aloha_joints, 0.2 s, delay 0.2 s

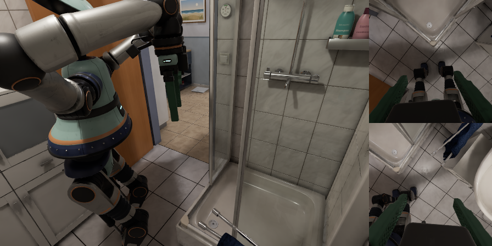R joints -6 121 29 102 -58 100 -142, 352 -383 1200, 4 -4 -100, -23 -97 3, 80. L joints 121 10 -93 80 -61 98 -109, 411 3 1171, 0 0 -100, 0 -100 0, 80. Torso joints 375. Camera 303 -842 1408, 13 87 -48, 98 -18 -6
[2.106, 0.174, -1.620, 1.391, -1.058, 1.706, -1.901, 1.00, -0.113, 2.117, 0.506, 1.781, -1.006, 1.752, -2.472, 1.00, 0.375]

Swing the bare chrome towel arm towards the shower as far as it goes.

[2.106, 0.173, -1.620, 1.390, -1.058, 1.706, -1.902, 1.00, 0.053, 1.931, 0.207, 1.815, -1.289, 1.707, -2.277, 1.00, 0.375]
